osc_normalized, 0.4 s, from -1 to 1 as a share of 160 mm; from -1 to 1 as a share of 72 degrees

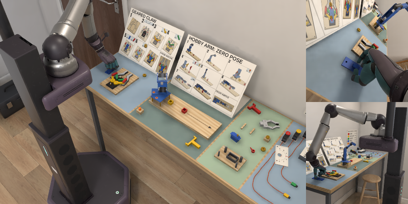R 466 195 10, 0 0 -100, 13 -99 0, 11, tips 17 29 106, 17 66 108, 6 43 74, -10 40 66, -21 39 60. Base. Camera -442 -1038 1248, 50 49 -72, 68 -74 -3

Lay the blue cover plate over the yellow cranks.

[0.000, 0.001, -0.027, 0.000, 0.000, 0.000, 0.76, 0.000, 0.000, 0.000, 0.000, 0.000, 0.000, 0.000, 0.000, 0.000, 0.000, 0.000, 0.000, 0.000, 0.000, 0.000, 0.000, 0.000, 0.000]
